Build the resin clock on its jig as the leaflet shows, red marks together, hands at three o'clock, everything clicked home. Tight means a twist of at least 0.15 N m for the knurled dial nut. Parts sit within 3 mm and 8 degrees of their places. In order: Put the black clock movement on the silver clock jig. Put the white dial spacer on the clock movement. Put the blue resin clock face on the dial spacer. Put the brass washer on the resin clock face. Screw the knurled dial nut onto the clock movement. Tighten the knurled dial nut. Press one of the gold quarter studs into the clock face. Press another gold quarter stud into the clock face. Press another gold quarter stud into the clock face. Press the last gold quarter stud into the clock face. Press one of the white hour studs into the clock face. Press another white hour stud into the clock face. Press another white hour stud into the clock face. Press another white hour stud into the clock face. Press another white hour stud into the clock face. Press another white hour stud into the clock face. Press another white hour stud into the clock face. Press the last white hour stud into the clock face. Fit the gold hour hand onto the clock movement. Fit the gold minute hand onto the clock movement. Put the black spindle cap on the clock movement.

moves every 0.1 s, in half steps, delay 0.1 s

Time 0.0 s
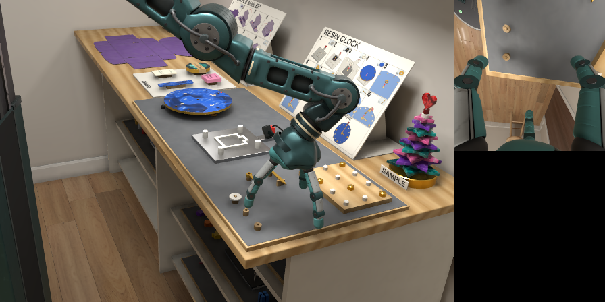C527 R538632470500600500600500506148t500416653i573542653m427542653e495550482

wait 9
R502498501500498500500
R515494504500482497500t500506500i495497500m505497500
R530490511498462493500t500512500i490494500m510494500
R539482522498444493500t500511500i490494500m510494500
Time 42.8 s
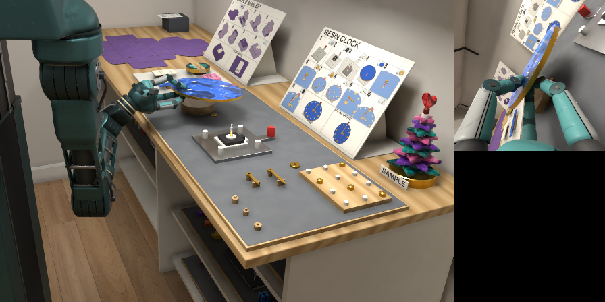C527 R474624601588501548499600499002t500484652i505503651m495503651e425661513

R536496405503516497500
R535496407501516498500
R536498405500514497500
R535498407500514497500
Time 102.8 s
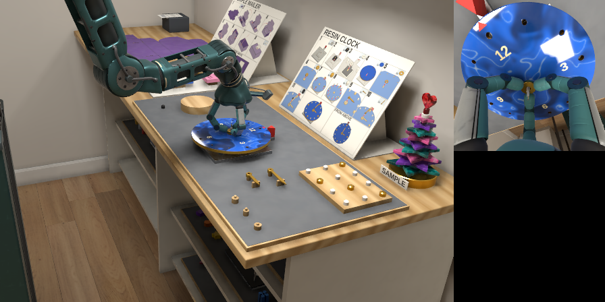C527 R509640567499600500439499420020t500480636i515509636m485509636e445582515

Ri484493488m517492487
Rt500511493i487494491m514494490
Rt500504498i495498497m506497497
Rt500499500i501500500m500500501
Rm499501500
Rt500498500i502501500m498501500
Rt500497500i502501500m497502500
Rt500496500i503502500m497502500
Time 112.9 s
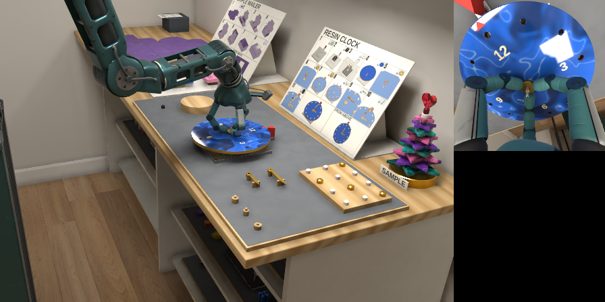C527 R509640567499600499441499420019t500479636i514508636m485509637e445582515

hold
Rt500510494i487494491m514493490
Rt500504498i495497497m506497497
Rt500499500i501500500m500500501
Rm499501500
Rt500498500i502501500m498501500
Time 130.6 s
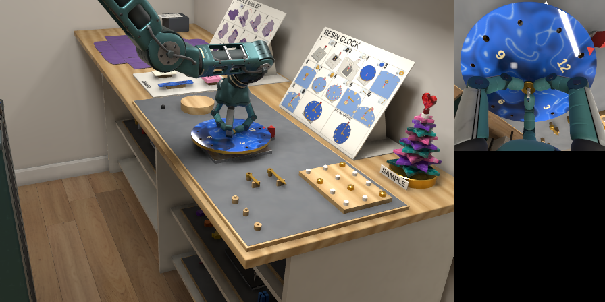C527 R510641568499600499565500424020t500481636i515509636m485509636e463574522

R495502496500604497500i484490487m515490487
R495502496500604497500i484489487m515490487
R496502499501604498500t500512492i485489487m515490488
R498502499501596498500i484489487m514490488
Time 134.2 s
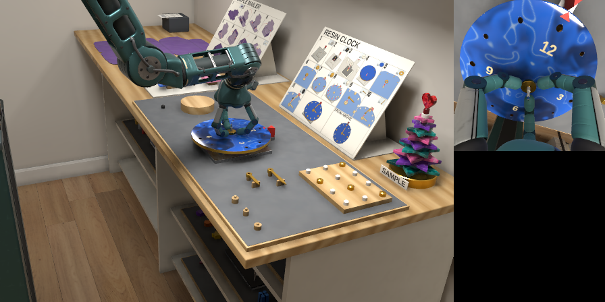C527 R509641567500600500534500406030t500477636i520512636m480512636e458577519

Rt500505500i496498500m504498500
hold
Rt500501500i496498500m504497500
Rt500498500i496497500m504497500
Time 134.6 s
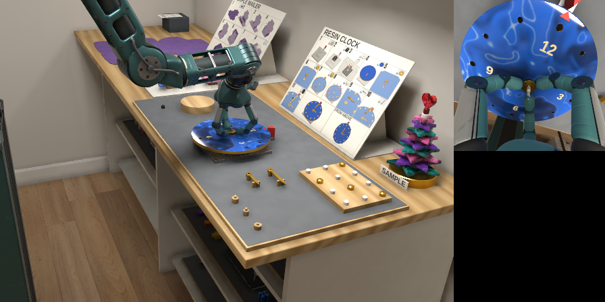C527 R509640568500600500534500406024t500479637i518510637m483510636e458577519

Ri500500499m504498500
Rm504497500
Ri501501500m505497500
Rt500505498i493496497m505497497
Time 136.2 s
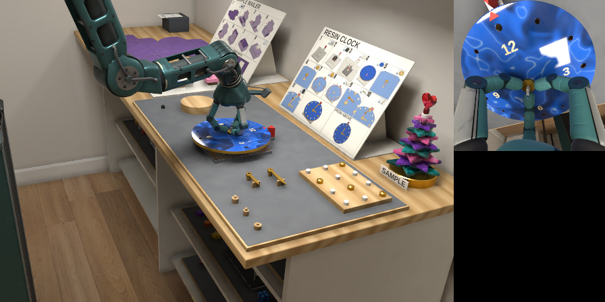C527 R509640568500600500453501412020t500479636i515509636m487508636e446582515

hold
Rt500506497i492495495m508495495
Rt500499500i499500500m501500500
Ri501500500m499500500
Rt500498500i502501500m498501500
Rt500497500i503502500m498501500
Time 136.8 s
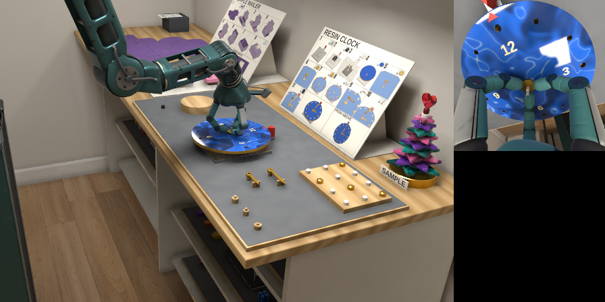C527 R509640567500600500453500412020t500478636i515509636m486508636e446582515

R500504500t500496500i503502500m497502500
Rm497502501
Rt500499500
Rt500502500i502501500m496502500
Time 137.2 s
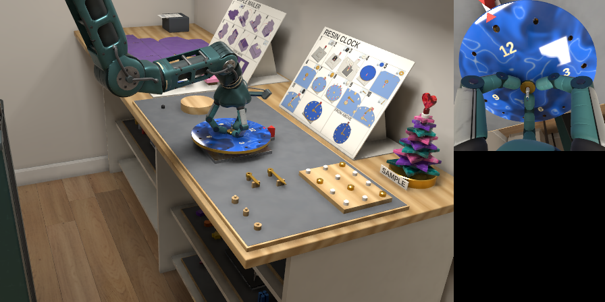C527 R509641567500600500452500412028t500474636i518511636m483510636e446582515

Rm497502500
hold
Rt500501501i501500501
hold
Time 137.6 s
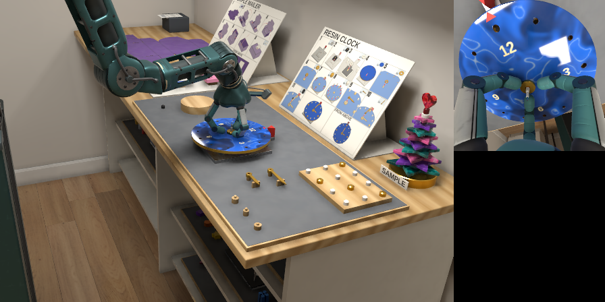C527 R509641567500600500452500412030t500476636i520512636m480511636e446582515

R500490500t500499500i501501500m498501500
R500474500t500499500
R500462500
R500456500
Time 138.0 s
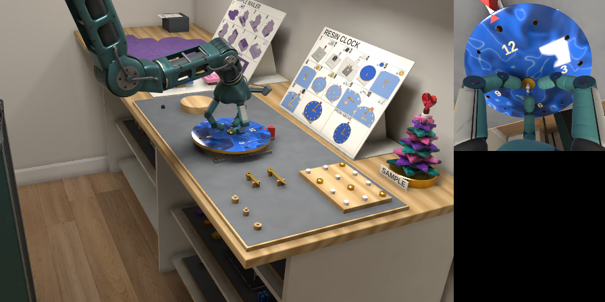C527 R509636568500600500452500412032t500476636i521512636m478512636e446582515

R500452500
R500444500500498500500
R499444502
R496450505499498502500
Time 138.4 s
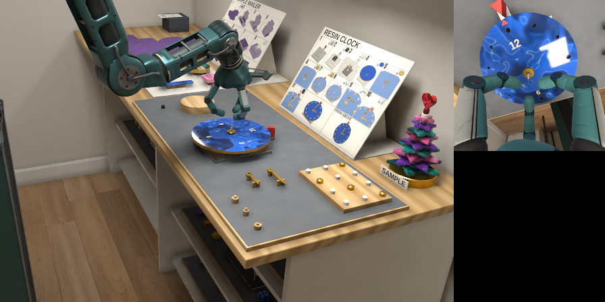C527 R509625568501600500453501412033t500476636i521512636m478513636e447581515

R494462508
R492476509500498500500
R494488508
hold
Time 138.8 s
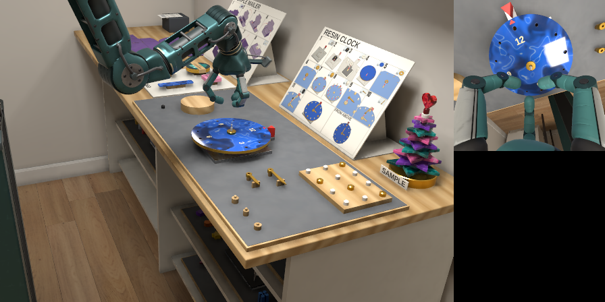C527 R507619569500600500454500411033t500476636i521512636m478513636e448581517

hold
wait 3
R502500501
hold
hold
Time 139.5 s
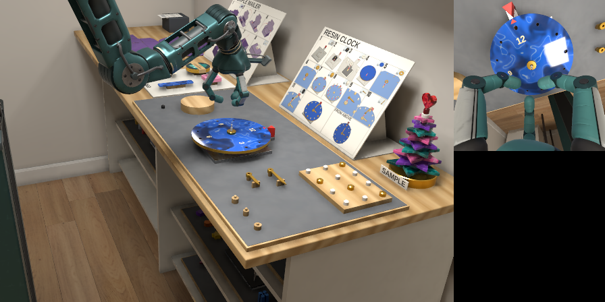C527 R508619569500600500454500411033t500476636i521512636m478513636e448581517

hold
B500500498
B500500493
B500500485
B500500476
R503500497 B500500468
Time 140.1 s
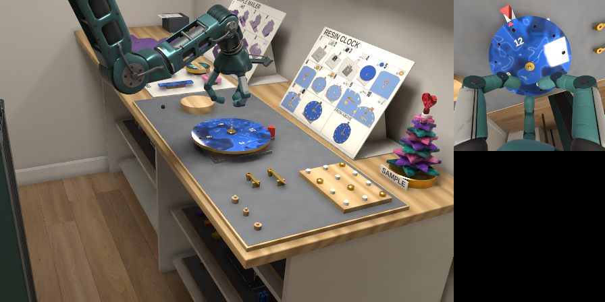C527 R509619568500600500452500412033t500476636i521512636m478513636e449581516

B500500461
B500500454
B500500448
B500500442
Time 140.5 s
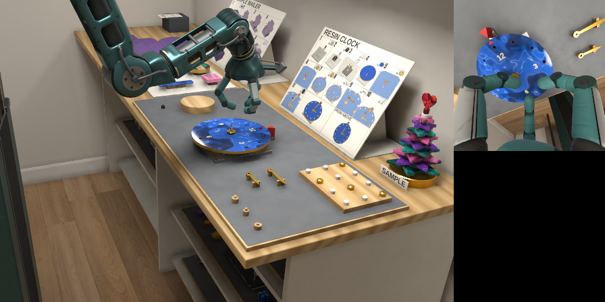C527 R517619555500600500443500418033t500476636i521512636m478513636e451581511

B500500436
B500500431
B500500427
R500500497 B500500423
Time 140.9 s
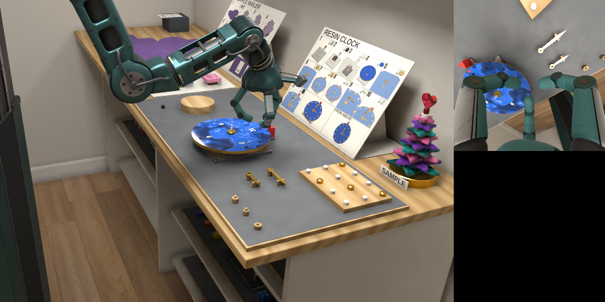C527 R527619534500600500428500430033t500476636i521512636m478513636e454581503

B500500419
B500500417
B500500416
B500500415
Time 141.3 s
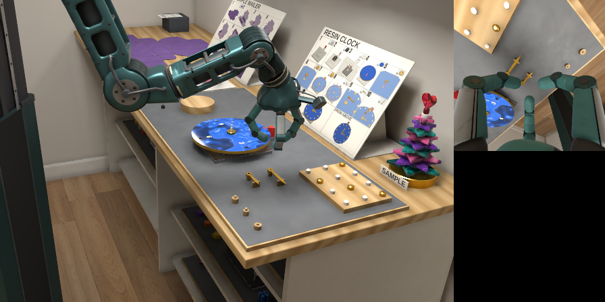C527 R533619500500600500412500452033t500476636i521512636m478513636e454581488

B500500415
B500500416
B500500417
B500500419
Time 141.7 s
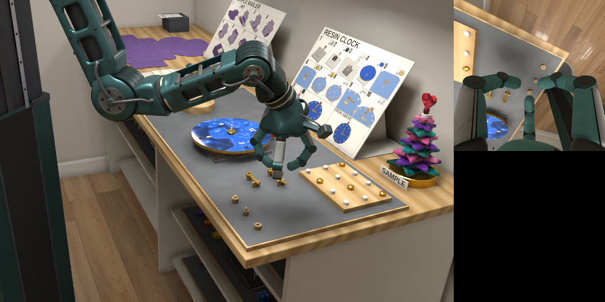C527 R531619472500600500404500472033t500476636i521512636m478513636e452581479

B500500423
B500500427
B500500431
B500500436
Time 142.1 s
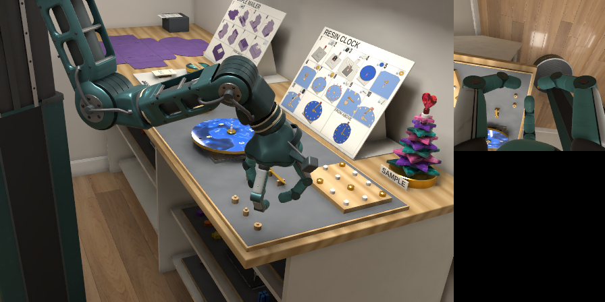C527 R522619441500600500400500497033t500476636i521512636m478513636e447581467

B500500442
R502500501 B500500448
B500500455
B500500462
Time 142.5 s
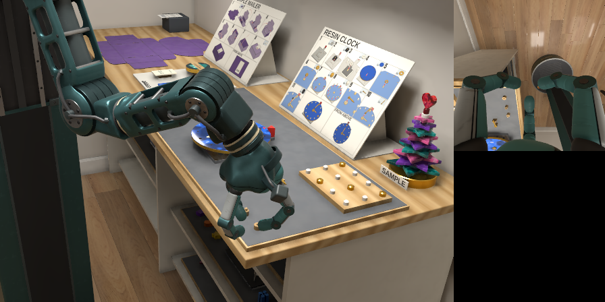C527 R512619424500600500401500513033t500476636i521512636m478513636e443581462

B500500470
B500500478
R502498501 B500500485
hold
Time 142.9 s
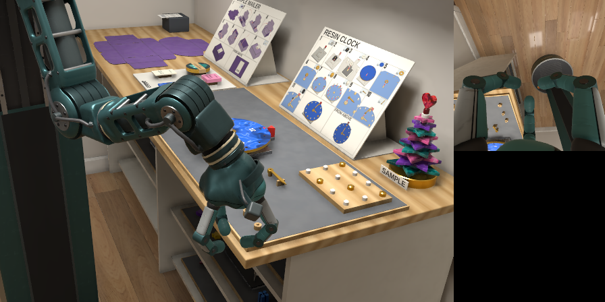C527 R505619414500600500403500522033t500476636i521512636m478513636e440581458

R500500503 B506500498
B518500501
B532500501
B545500501
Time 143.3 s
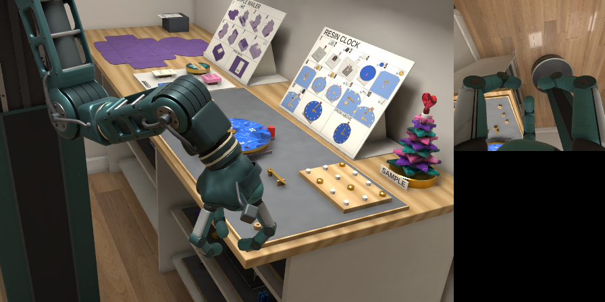C527 R507618410501600499403501523033t500476636i521512636m478513636e443581452

B555500501
B560500501
B560500501
B557500501
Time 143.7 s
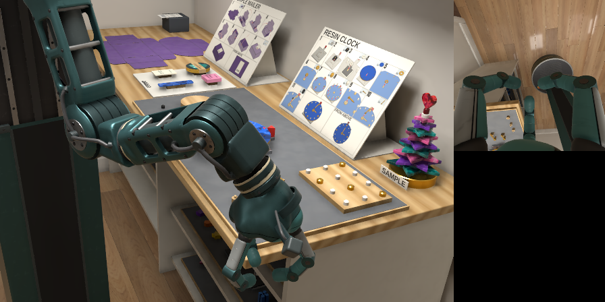C527 R521619390500600500403500523033t500476636i521512636m478513636e457581432

B550500501
B539500501
B525500500
B511500500
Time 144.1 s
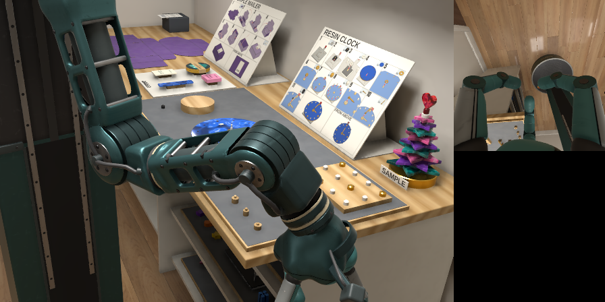C527 R533619374500600500403500523033t500476636i521512636m478513636e467581418

B502500504
B499500512
B499500522
R503500500 B499500531
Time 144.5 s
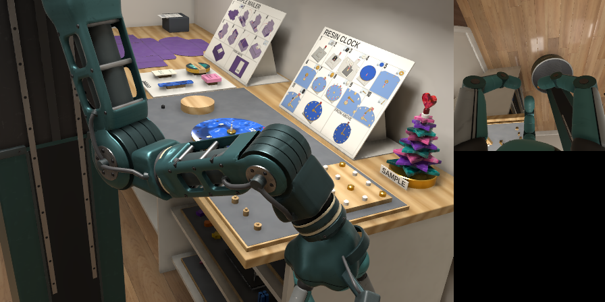C527 R534618376500600500402500521033t500476636i521512636m478513636e469581419

B500500539
R504502498 B500500547
R502500501 B500500555
B500500561
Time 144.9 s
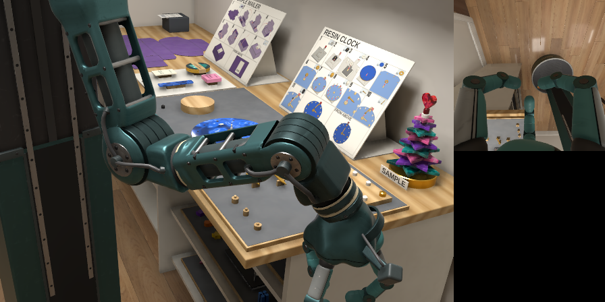C527 R542619386500600500401500510033t500476636i521512636m478513636e472581422

B500500567
B500500572
B500500576
B500500579
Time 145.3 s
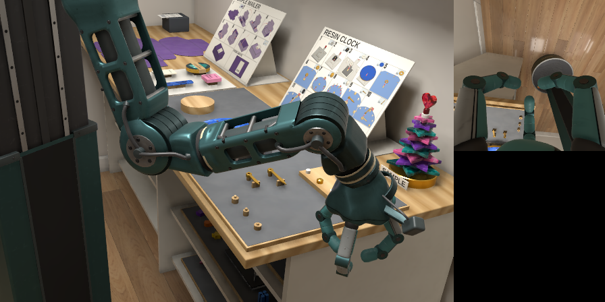C527 R554619412500600500401500488033t500476636i521512636m478513636e478581433

R500500503 B500500582
B500500584
B500500584
B500500583
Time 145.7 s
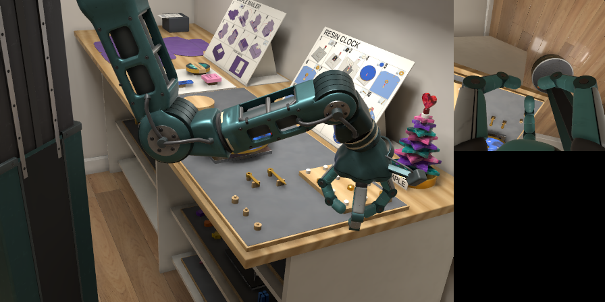C527 R560619439500600500406500467033t500476636i521512636m478513636e481581441

B500500581
B500500579
B500500575
B500500571
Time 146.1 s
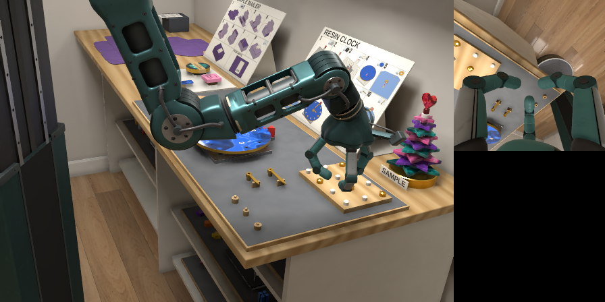C527 R560619470500600500416500445033t500476636i521512636m478513636e483581453

B500500565
R500500497 B500500559
B500500552
B500500545
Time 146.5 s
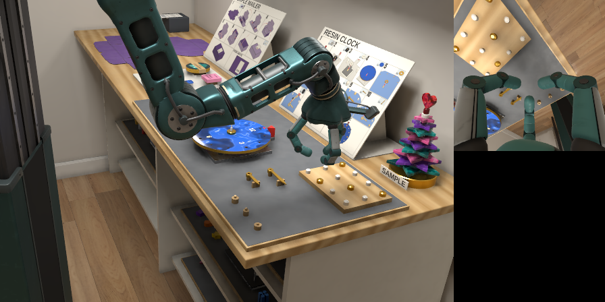C527 R554619494500600500429500430033t500476636i521512636m478513636e482581463

B500500536
B500500528
R501500498 B500500519
B500500511
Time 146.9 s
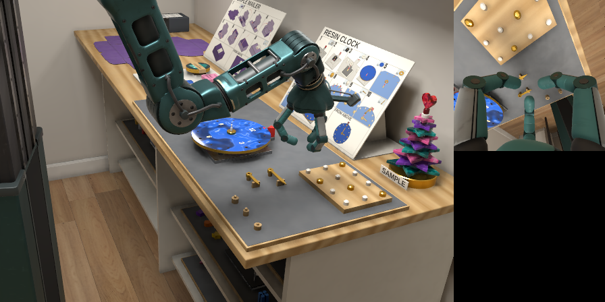C527 R549619507500600500437500422033t500476636i521512636m478513636e480581468

hold
R501498498
hold
hold
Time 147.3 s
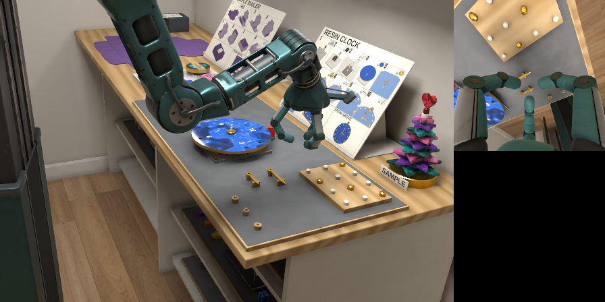C527 R548619509500600500439500421033t500476636i521512636m478513636e480581469

hold
R519502508500492500500
R540508514500482500500
R556526520500472500500
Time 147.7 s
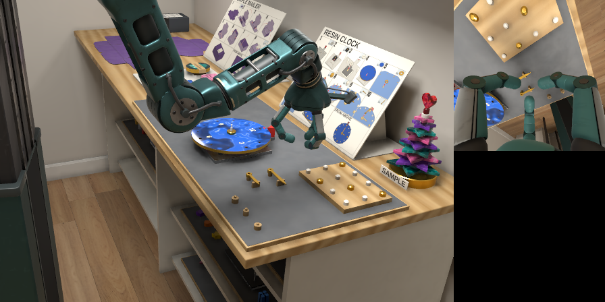C527 R549619510500600500440500420033t500476636i521512636m478513636e481580469

R558546521500466500500
R546564517500464500500
R528572510501466498500
R512564504501476498500
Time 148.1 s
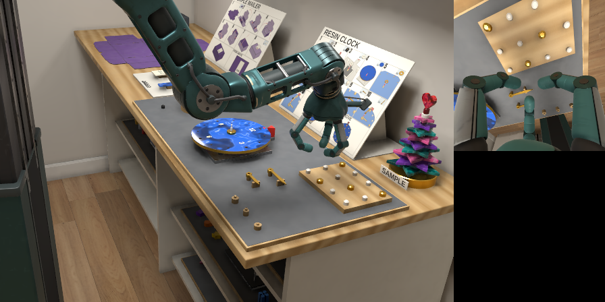C527 R560628514500600499460499408033t500476636i521512636m478513636e493575473

R503550500501486498500
R501534498
R501520498501498498500
R500510500
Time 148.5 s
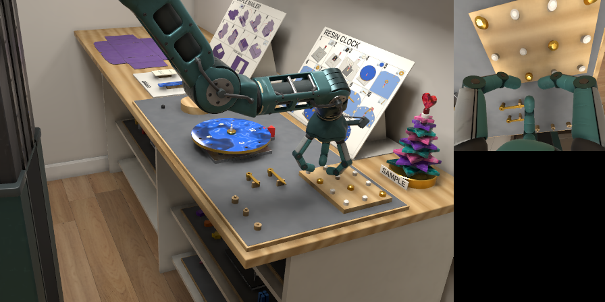C527 R562639514500600500472500404033t500476636i521512636m478513636e497572473

hold
hold
hold
hold
hold
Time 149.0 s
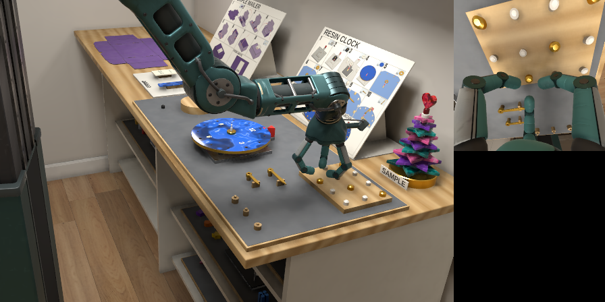C527 R562640514500600500473500404033t500476636i521512636m478513636e496573473

hold
hold
R499500502
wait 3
R500512500t500504500i497498500m504498500
R501526498t500504498i496498498m504498498
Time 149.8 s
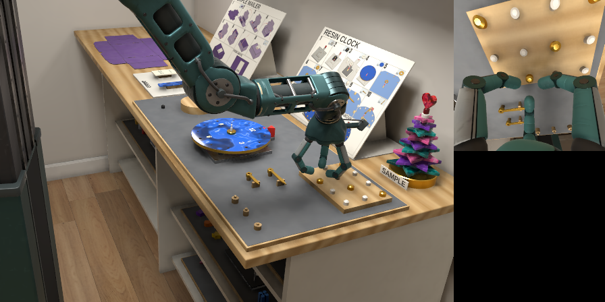C527 R562640515501600500473500404033t500476636i521512636m478513636e496573473

R503532500t500502500i499499500m501499500
R503528500t500501499i498499499m502499499
R500518500t500505498i493496496m508496496
Rt500499500i499500500m501499500
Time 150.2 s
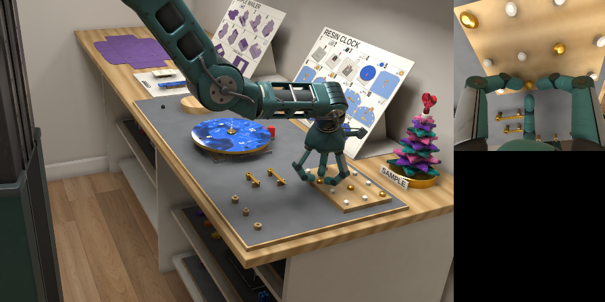C527 R562646515500600500473500404026t500479636i519511635m481511636e498571474

R500500500500498500500t500504498i494496497m506496497
Rt500498502i503502503m497502503
hold
Rt500500502i501501503m499500503
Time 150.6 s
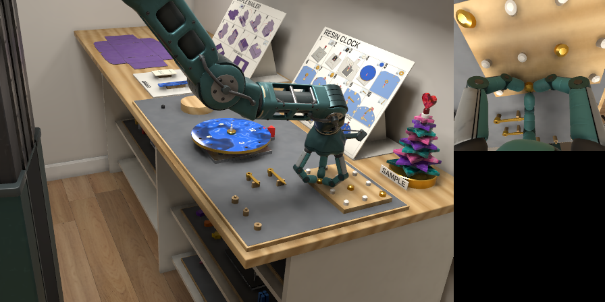C527 R562647515500600500473500404017t500482634i514508633m486508634e499571474

Rt500504501i497498501m503498501
Rt500505500
Rt500505500i496498500m504497500
Rt500504500i496498500m504498500
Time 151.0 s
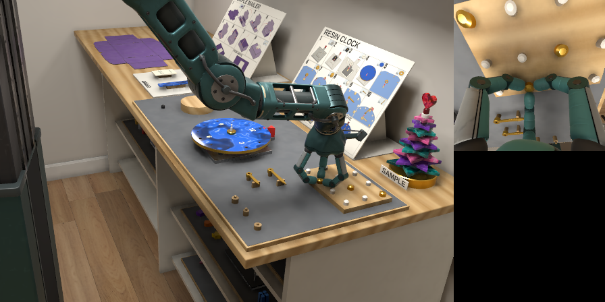C527 R562647515500600500473500404016t500484636i514508636m486508636e499571474

Rt500499500i498499500m504498500
Rt500501498i497498497m503498497
Rt500506495i491495493m509495493
Rt500511492i487492488m513492488
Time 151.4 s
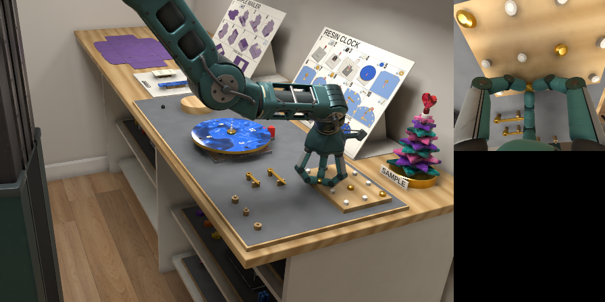C527 R562647515500600500473500404012t500485636i512507636m488507636e498571474

Rt500511493i486492489m513492489
R500496500
R499476502500498500500
R494454508500494500500
